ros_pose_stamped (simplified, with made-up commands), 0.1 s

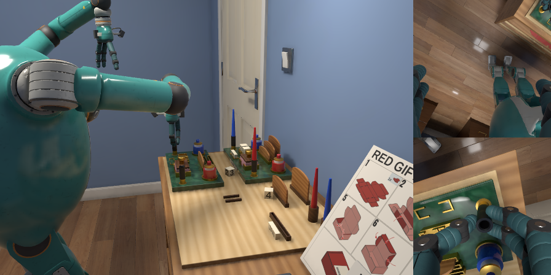R 498 23 86, 0 0 -100, 67 74 0, 7, tips 0 -13 145, 12 12 146, -12 11 146. L 358 253 383, 0 -1 -100, 0 -100 1, 126, tips 0 75 145, 12 -74 147, -12 -74 147. Base. Camera -181 -1047 507, 59 75 -31, 78 -62 -3
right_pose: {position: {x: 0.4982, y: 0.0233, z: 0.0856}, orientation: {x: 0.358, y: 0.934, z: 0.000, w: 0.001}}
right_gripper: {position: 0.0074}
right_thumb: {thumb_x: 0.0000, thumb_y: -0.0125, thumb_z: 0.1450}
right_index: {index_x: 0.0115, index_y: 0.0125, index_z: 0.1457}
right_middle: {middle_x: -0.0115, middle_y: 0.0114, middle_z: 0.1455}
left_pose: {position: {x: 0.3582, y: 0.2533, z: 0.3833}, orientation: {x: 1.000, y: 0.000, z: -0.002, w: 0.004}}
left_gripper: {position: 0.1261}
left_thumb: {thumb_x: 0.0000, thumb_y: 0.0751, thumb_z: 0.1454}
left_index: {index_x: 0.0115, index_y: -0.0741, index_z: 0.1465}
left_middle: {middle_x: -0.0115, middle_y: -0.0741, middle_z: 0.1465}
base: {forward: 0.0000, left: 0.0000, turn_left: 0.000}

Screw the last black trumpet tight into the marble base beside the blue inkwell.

right_pose: {position: {x: 0.4971, y: 0.0251, z: 0.0866}, orientation: {x: 0.569, y: 0.822, z: 0.001, w: -0.001}}
right_gripper: {position: 0.0000}
right_thumb: {thumb_x: 0.0000, thumb_y: 0.0020, thumb_z: 0.1379}
right_index: {index_x: 0.0115, index_y: 0.0024, index_z: 0.1417}
right_middle: {middle_x: -0.0115, middle_y: 0.0030, middle_z: 0.1420}
left_pose: {position: {x: 0.3580, y: 0.2535, z: 0.3832}, orientation: {x: 1.000, y: 0.000, z: -0.002, w: 0.004}}
base: {forward: -0.0001, left: 0.0000, turn_left: 0.000}
